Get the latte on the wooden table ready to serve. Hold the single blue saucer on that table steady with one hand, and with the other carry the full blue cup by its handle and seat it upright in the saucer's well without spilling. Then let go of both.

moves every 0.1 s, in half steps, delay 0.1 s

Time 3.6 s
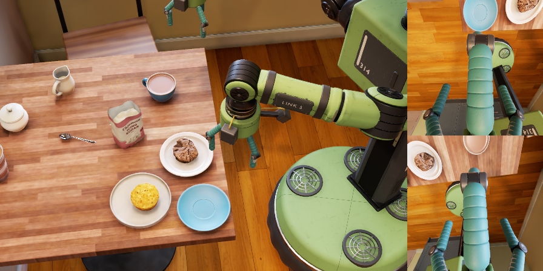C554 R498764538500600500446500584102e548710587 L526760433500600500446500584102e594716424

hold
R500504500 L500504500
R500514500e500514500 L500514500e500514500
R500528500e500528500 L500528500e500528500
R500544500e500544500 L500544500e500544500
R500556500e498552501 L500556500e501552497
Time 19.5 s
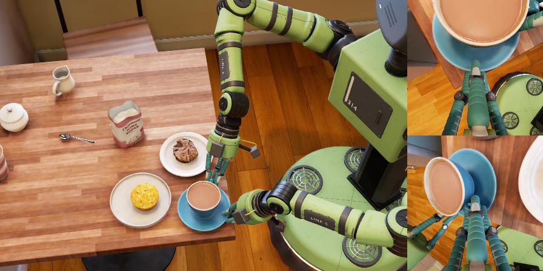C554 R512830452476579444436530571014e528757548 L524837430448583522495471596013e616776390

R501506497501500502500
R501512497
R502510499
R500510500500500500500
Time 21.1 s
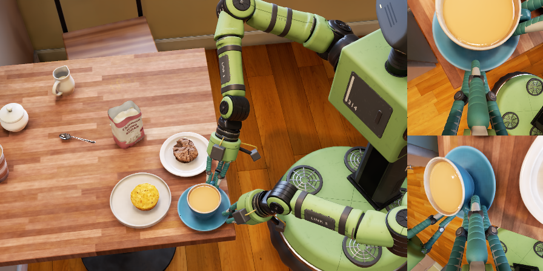C554 R512832451475580445436529571014e527758547 L524837430448583522494471596013e616776390

hold
hold
R500498500498500501500
hold
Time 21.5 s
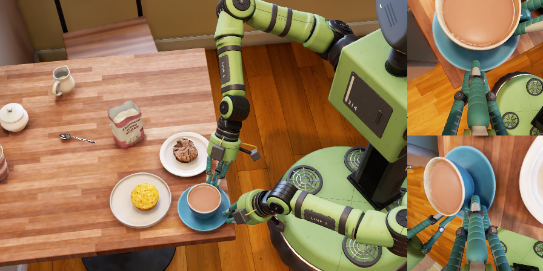C554 R512832451475580445436529571014e527758547 L524837430448583522494471596013e616776390

hold
hold
R500498500498500501500
hold
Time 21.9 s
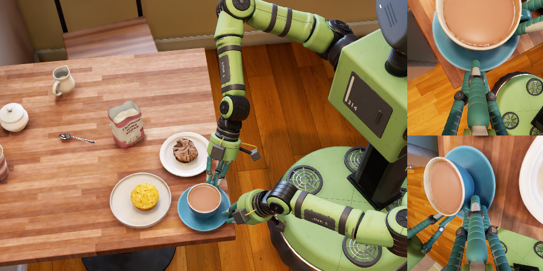C554 R512832451475579445436529571014e527758547 L524837430448583522494471596013e616776390

hold
hold
hold
R500500500500500500510
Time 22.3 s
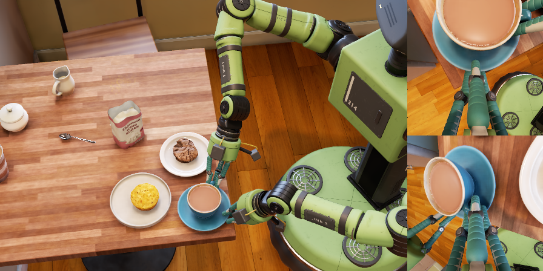C554 R512832451475579444436530571014e527758547 L524837430448583522494471596013e616776390

R500500500500500500504
hold
hold
hold
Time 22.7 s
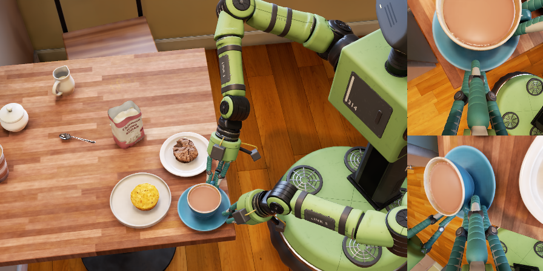C554 R512832451475580445436529571014e527758547 L524837430448583522494471596013e616776390

hold
R501500502 L500502500497500499515
R501494506502500499500
R504482516504500498500 L502498499
